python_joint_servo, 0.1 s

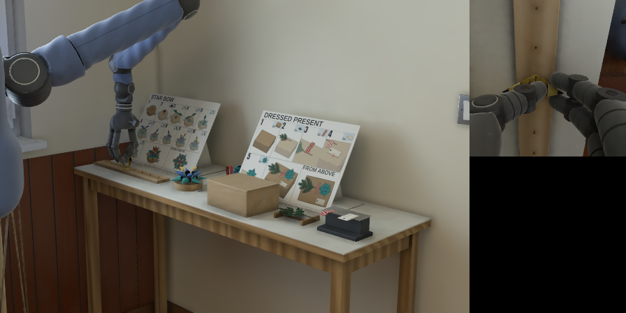R joints -29 120 8 122 -55 13 12, 554 -529 60, -3 5 -100, -54 84 6, 2, tips 0 -13 177, 15 12 179, -15 12 178. Torso joints 610. Base. Camera -2056 -442 645, 96 -19 -22, -19 -98 1
arm.servo_j([-0.503, 2.098, 0.135, 2.123, -0.964, 0.232, 0.214])
arm.gripper.move(0.002)
arm.move_thumb(0.000, -0.013, 0.177)
arm.move_index(0.015, 0.012, 0.179)
arm.move_middle(-0.015, 0.012, 0.178)
torso.move(0.610)
base.move(0.000, 0.000, 0.000)

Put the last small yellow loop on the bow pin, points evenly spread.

arm.gripper.move(0.000)
arm.move_thumb(0.000, -0.009, 0.177)
arm.move_index(0.015, 0.008, 0.178)
arm.move_middle(-0.015, 0.008, 0.178)
